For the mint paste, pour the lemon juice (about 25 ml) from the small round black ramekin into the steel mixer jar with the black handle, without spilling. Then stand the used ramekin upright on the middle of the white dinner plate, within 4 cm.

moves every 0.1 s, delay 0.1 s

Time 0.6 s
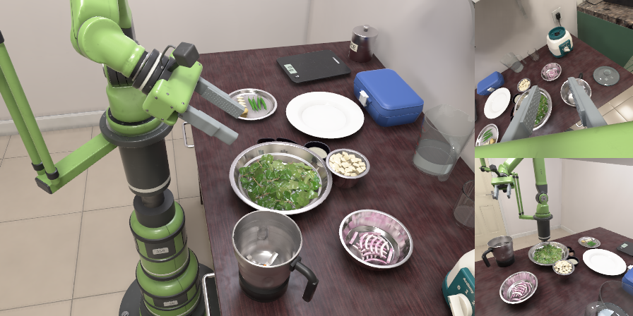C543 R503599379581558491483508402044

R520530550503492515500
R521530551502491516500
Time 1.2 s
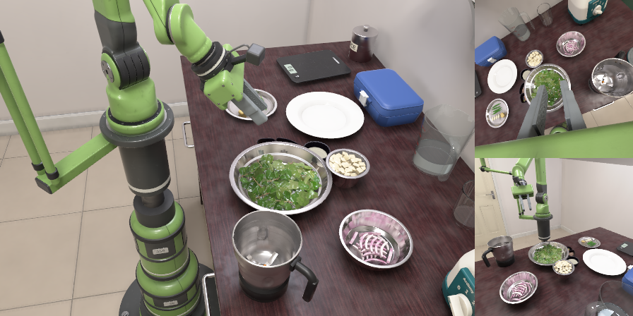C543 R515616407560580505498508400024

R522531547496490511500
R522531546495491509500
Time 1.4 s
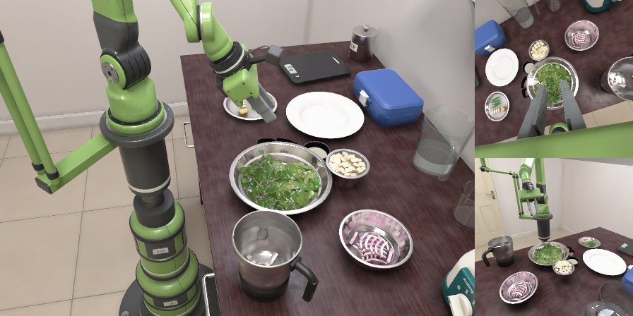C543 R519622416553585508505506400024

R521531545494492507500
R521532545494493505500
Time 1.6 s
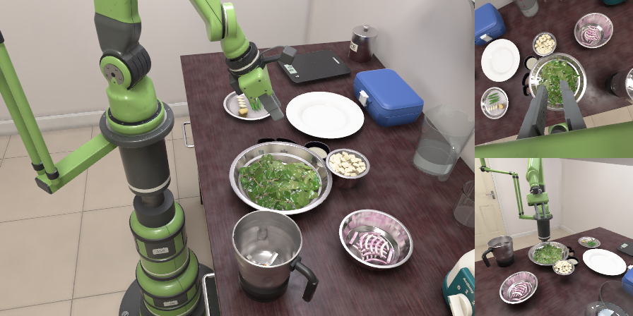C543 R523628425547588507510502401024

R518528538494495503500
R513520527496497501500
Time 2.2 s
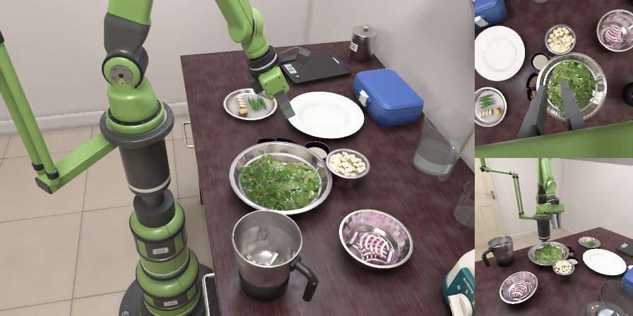C543 R531640441544590501517494402024

R513519522496499498500
R519526532495498497500
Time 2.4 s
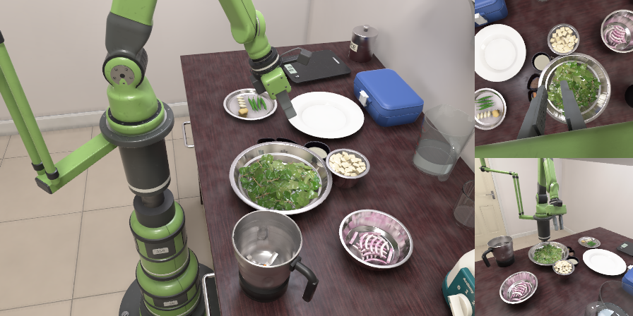C543 R533643444544590500517491402024

R524533537496498496500
R526537537497498495500
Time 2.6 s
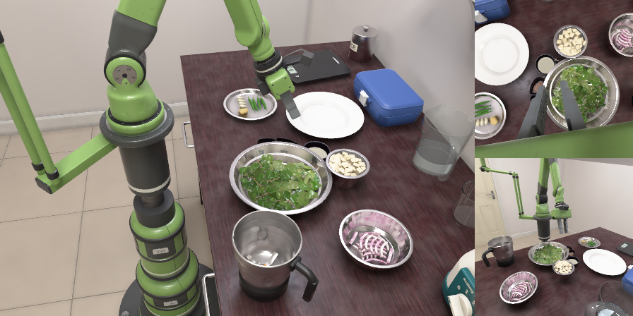C543 R536649451546589497518487402024

R526540532497499495500
R525541527497499495500
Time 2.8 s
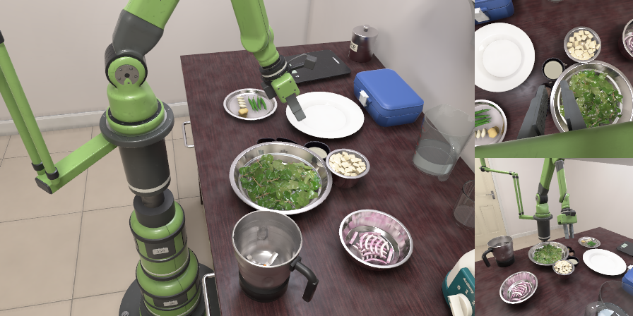C543 R541656458549587496519485403024

R520535517498500495500
R514528509499500496500
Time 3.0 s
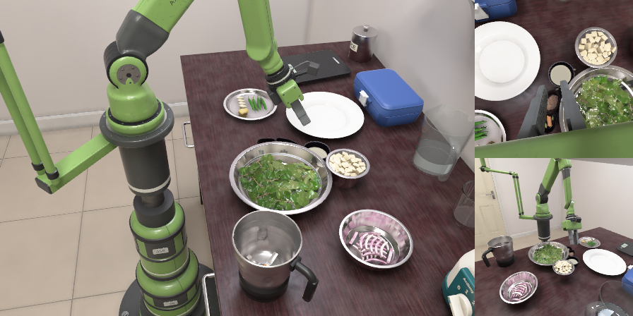C543 R546664463551586494519482403024

R507516503
hold
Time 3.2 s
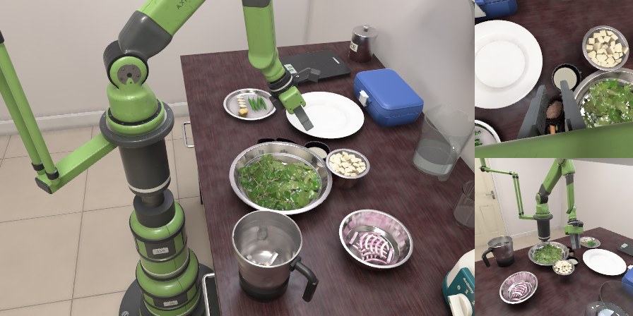C543 R548669464554584493518481403024

hold
hold
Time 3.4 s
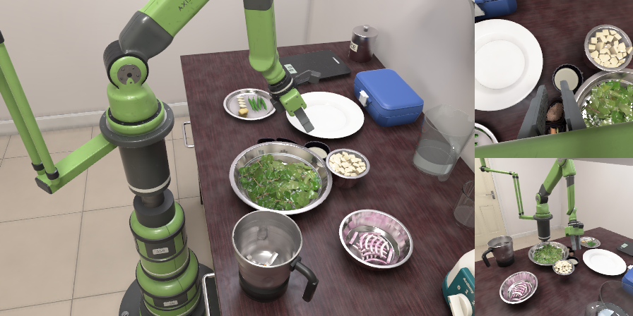C543 R549670464554584493518481403024

R502506500
R505514500
R508522499
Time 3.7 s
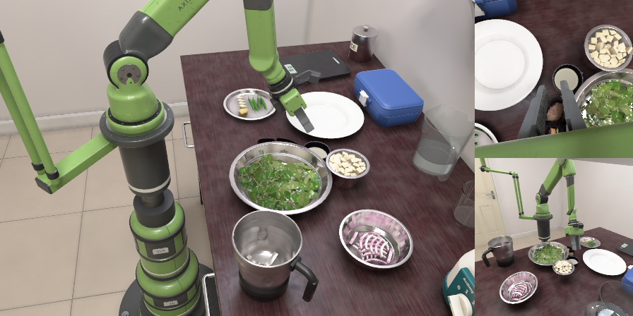C543 R549670464554584494518481403024

R509526498
R509527498
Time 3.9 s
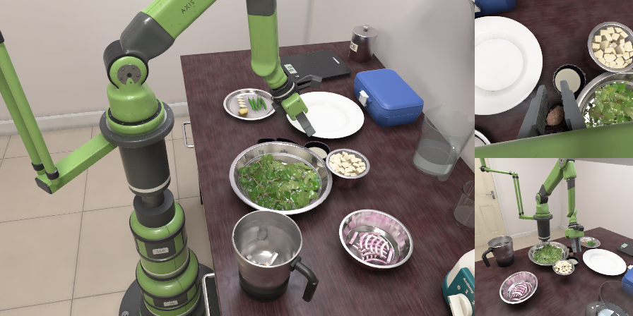C543 R550674464554584493518481403024

R508524498
R506518498
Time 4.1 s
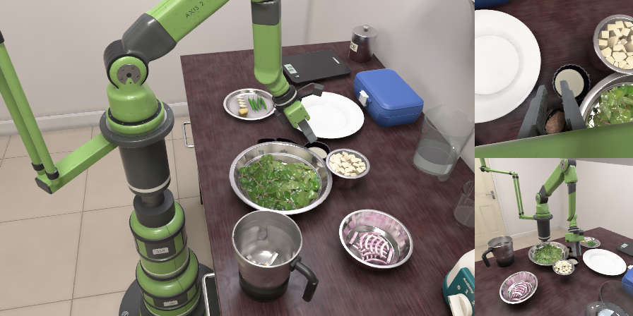C543 R552680464554584493518481403024

R503512498
R501506499
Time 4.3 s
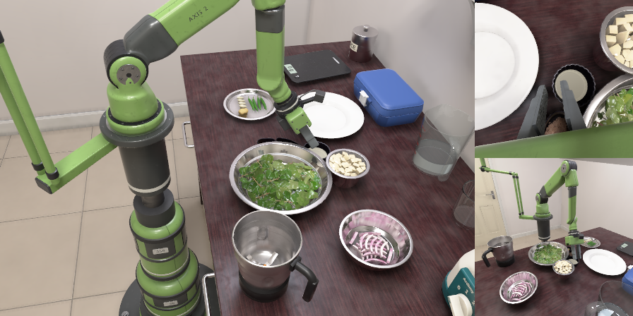C543 R554684463554584493518481403024

hold
hold
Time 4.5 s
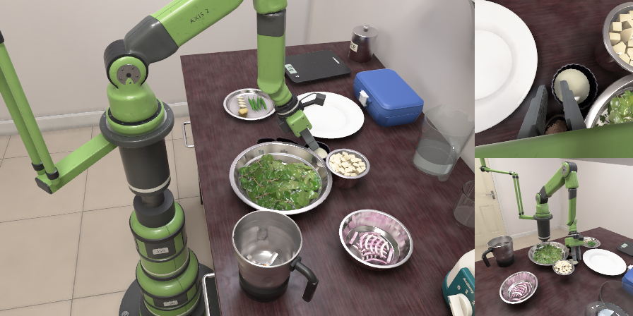C543 R554685463554584493518481403024

hold
R500500500499500500476
hold
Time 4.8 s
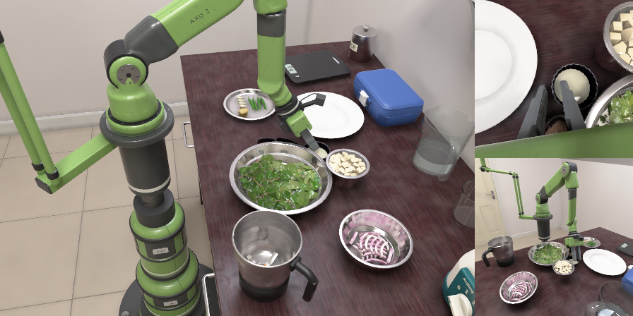C543 R554685463554584494518481403024

hold
hold
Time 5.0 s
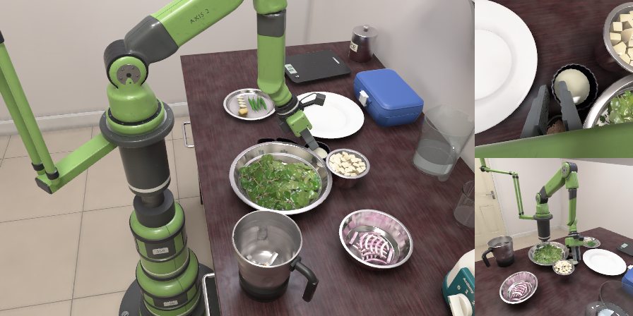C543 R554685463554584493518480404014

hold
hold
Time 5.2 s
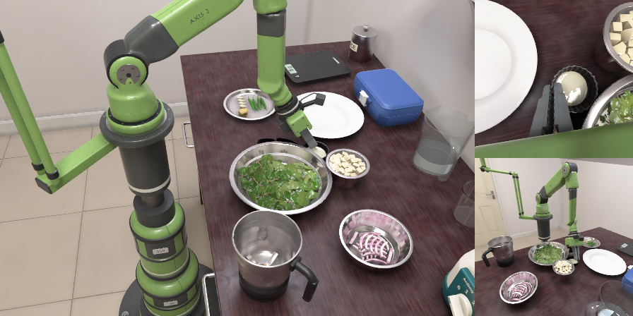C543 R554685463554584493518480404005

R501499501
R503497504
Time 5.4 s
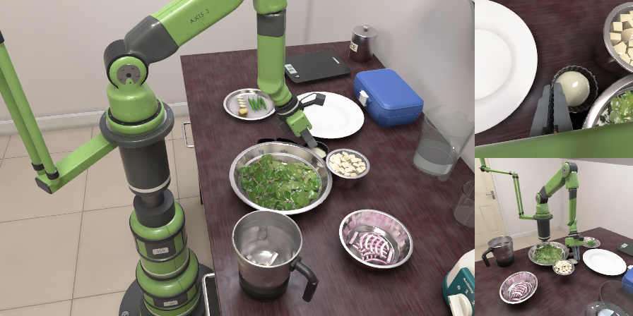C543 R554685463554584493518480404004

R506494508
R508490511
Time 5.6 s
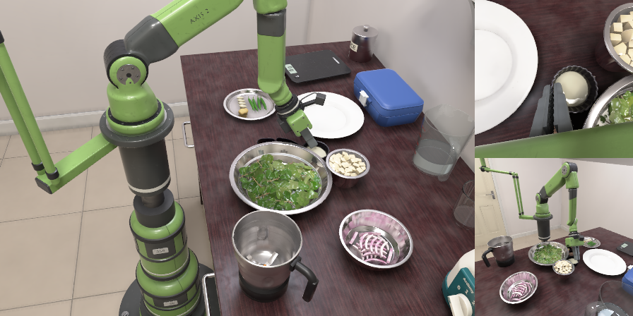C543 R554685464554584493518480404004

R508482511
R507474511
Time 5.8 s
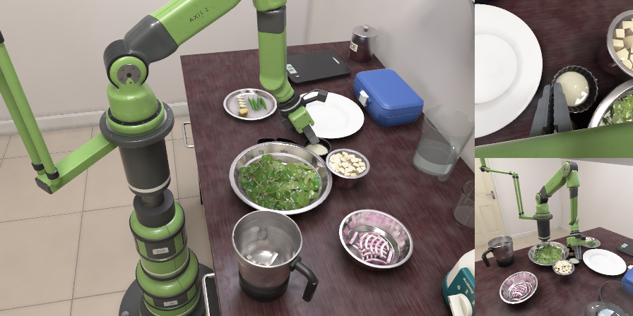C543 R556684466554584493518480404004

R506468508
R504466506
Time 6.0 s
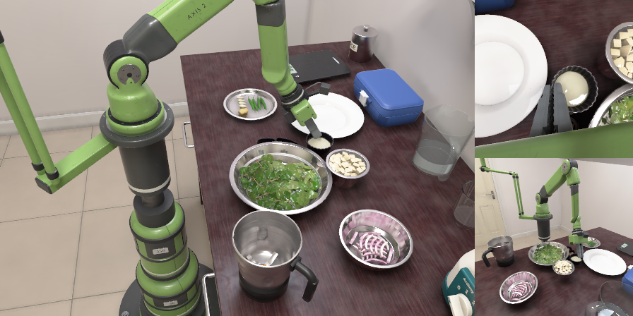C543 R557679468554584493518480404004

R502469502
R500476501
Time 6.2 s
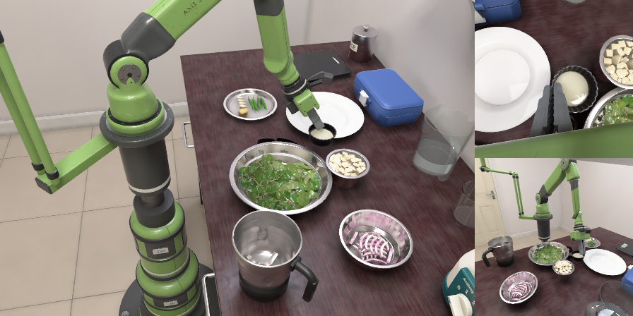C543 R558672469554584493518480404004

R500485500
hold
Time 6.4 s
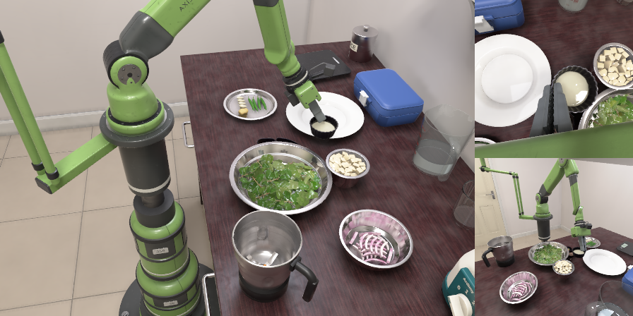C543 R558667470554584493518480404004

hold
R500500500
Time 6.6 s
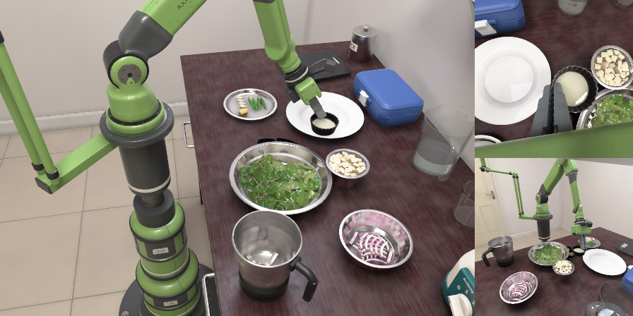C543 R558665470554584493518480404004

hold
hold
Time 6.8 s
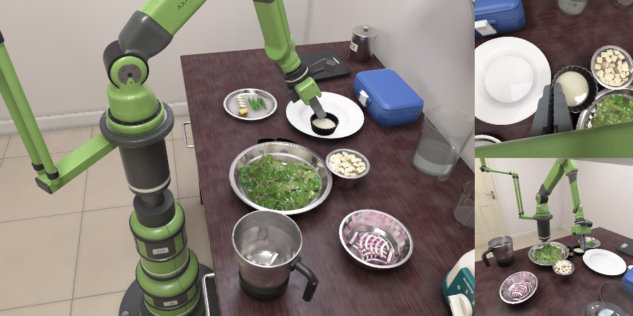C543 R558665470554584493518480404004

hold
hold
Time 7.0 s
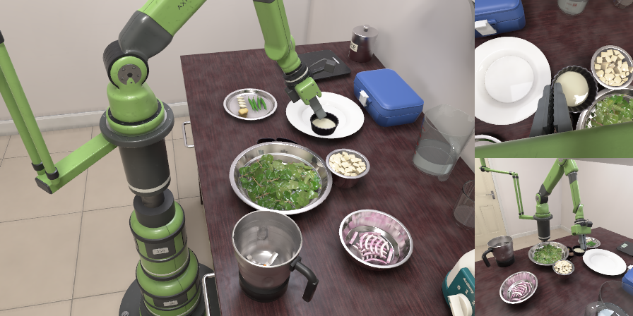C543 R558665470554584493518480404004

hold
hold
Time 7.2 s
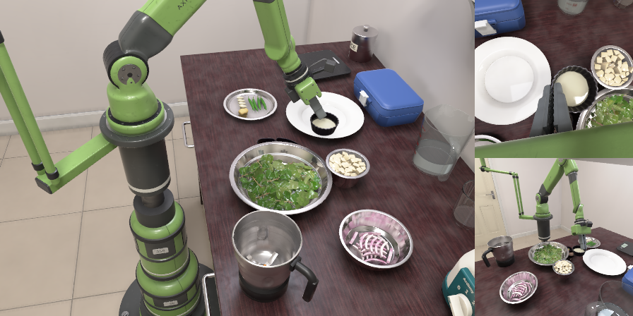C543 R558665470554584493518480404004

hold
hold
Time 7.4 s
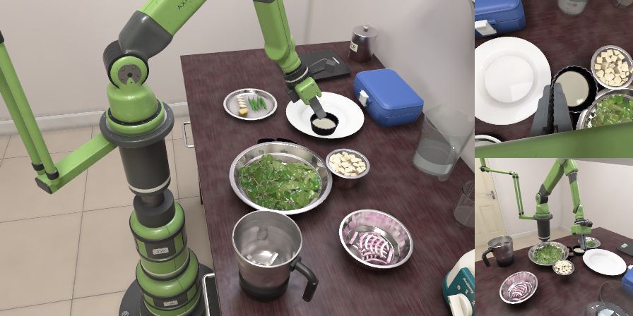C543 R558665470554584493518480404004

R499496496500501500500
R497490491500502500500
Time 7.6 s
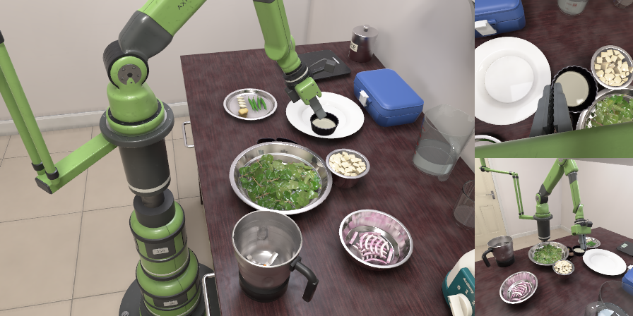C543 R558665470554584493518480404004

R493483483500504500500
R489478476500505500500
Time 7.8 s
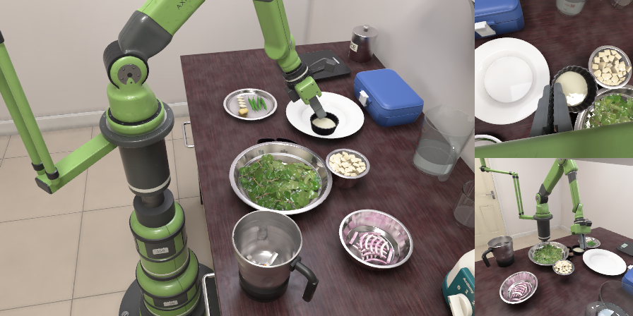C543 R558664468554584492517480403004

R486473466500507500500
R484470457500509500500
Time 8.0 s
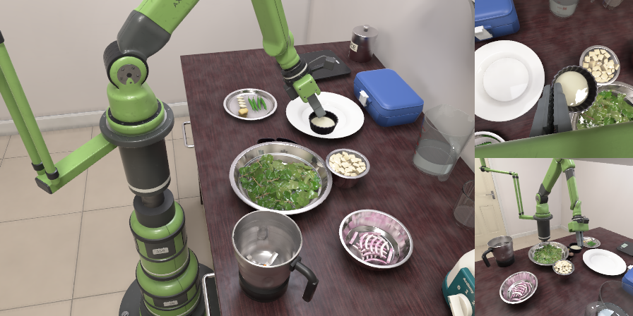C543 R556660464553584491514481403004

R482471450500511500500
R481474447499512500500
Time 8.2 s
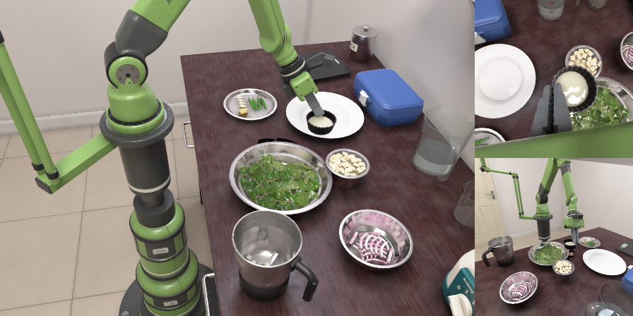C543 R553654456553584488508481402004

R482477446499512500500
R482478445499511500500
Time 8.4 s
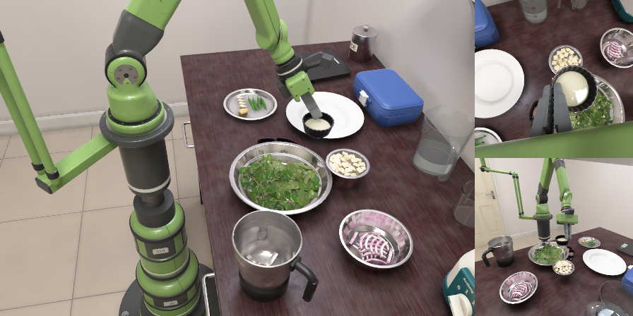C543 R549649446552584484501481402004

R483479444500509500500
R483479445500507500500
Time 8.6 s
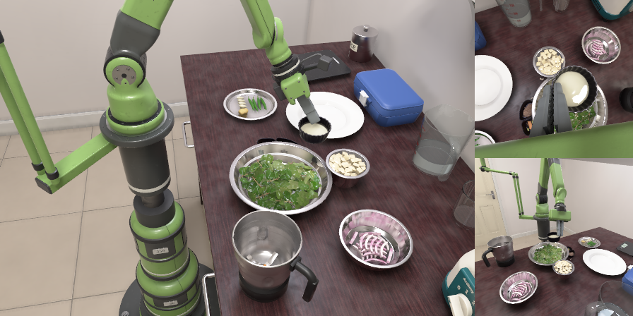C543 R546644435551584480493481402004

R483480445
R482481447
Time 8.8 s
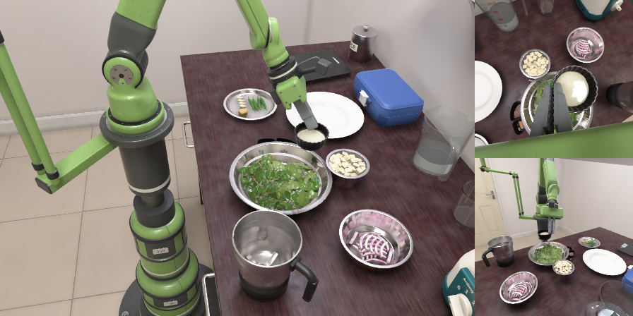C543 R543640424550584478488481402004

R482485450499500501500
R482489456499498501500
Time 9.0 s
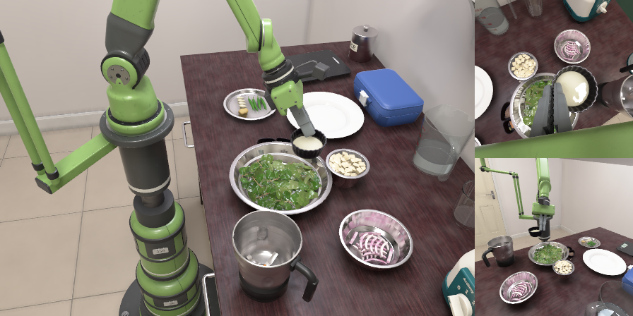C543 R539636414549584478487481403004

R485494464499497501500
R488497472499497500500
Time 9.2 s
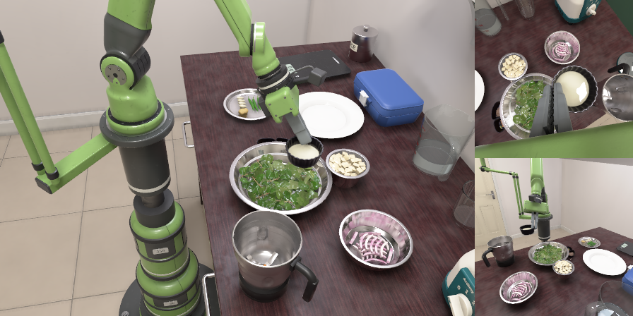C543 R536634405549584478488481403004

R490499477499497500500
R488501476500496499500
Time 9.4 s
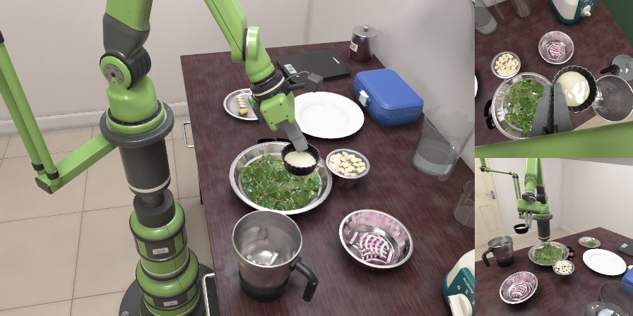C543 R534633399549584479490481402004

R484505470500495499500
R479509464499494499500
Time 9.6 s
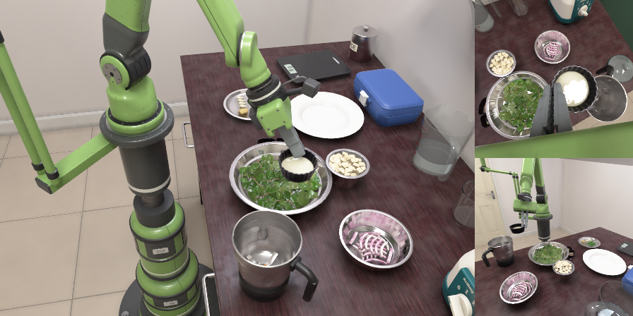C543 R532633395550585480493481402004

R475515460499492500500
R473518461499491500500
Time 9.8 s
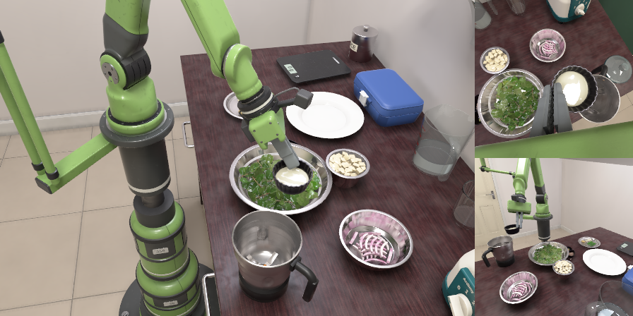C543 R528635388551584482496481402004

R475519466499492500500
R478516472499494500500
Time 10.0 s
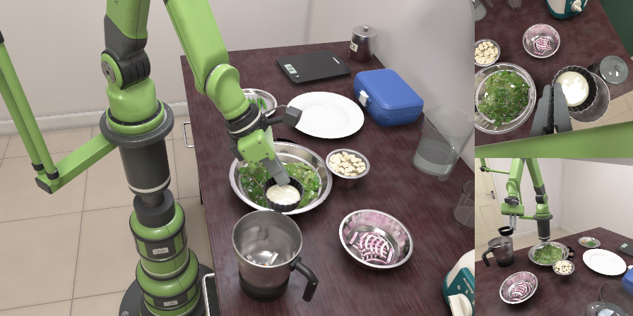C543 R523638380552584485502481402004

R484512480499496501500
R490508488499497501500
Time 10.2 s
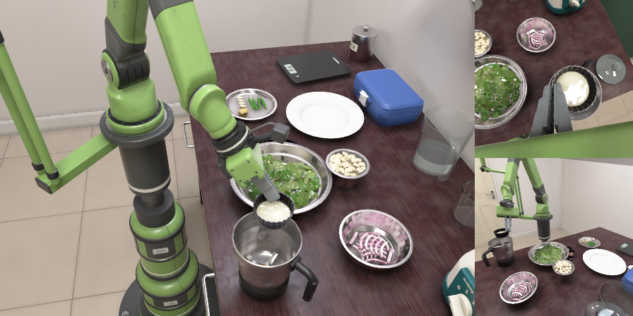C543 R518641374553584487506481402004

R495505495
hold
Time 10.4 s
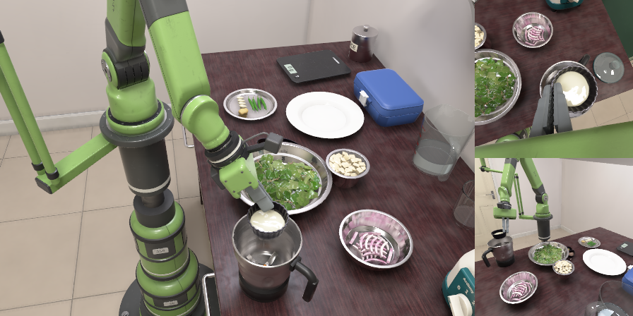C543 R516643372553584488508480402004

R500500500
hold
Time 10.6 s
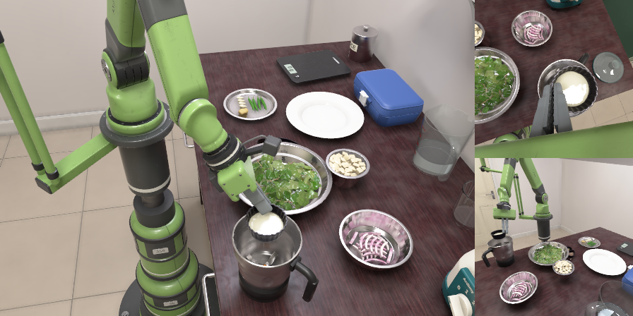C543 R516644371553584488509480402004

hold
hold
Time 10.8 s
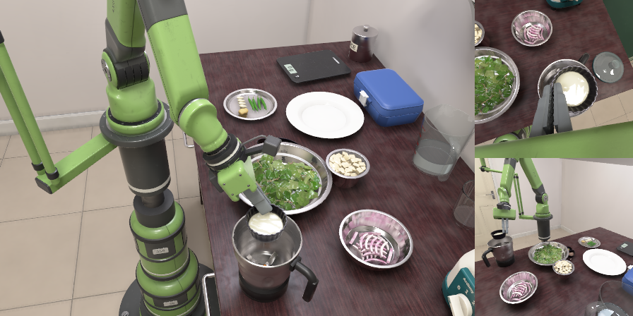C543 R516644371553584488509480402004

hold
R501497501504500498500
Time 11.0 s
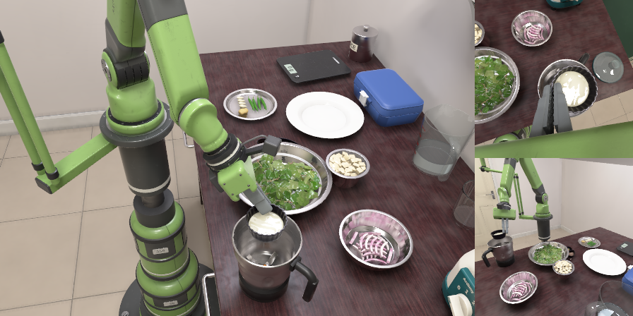C543 R516644371553584488509480402004

R501495502509501497500
R502493503514502495500
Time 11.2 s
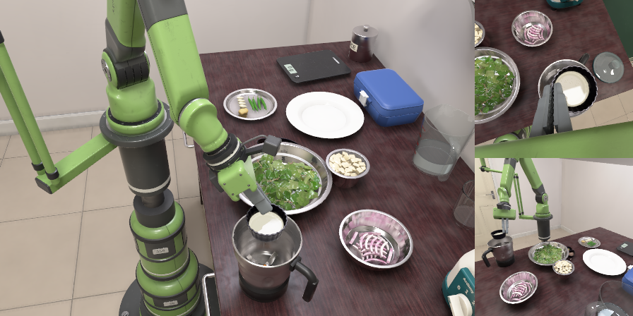C543 R516643371553584489509481402004

R502493505518502495500
R502492506520502494500
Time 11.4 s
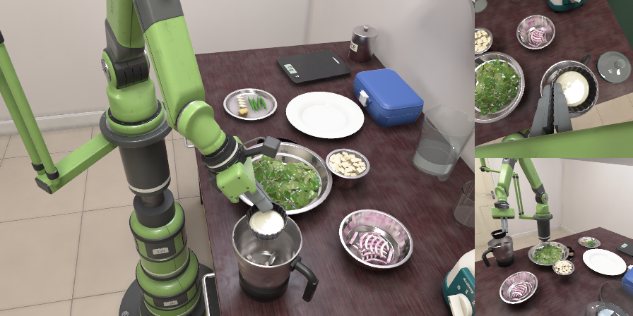C543 R516642372556583495507490401004

R502493507520502494500
R503494507520503493500
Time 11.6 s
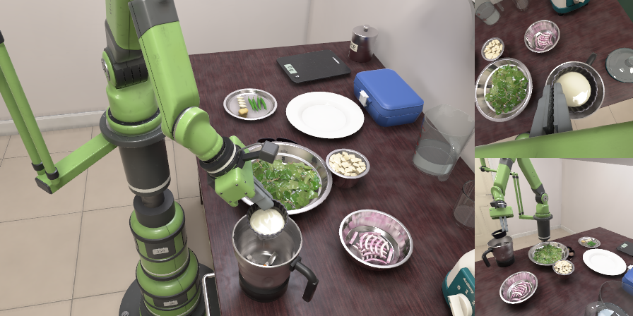C543 R517641373559581506506503400004

R504495507520502493500
R504495507520502493500
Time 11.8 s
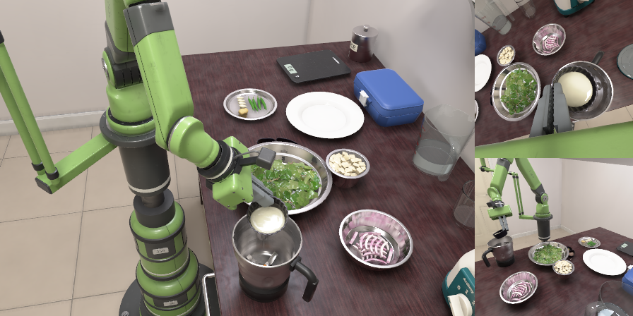C543 R517639374562577515504516401004

R503495506520502493500
R503496504520503494500
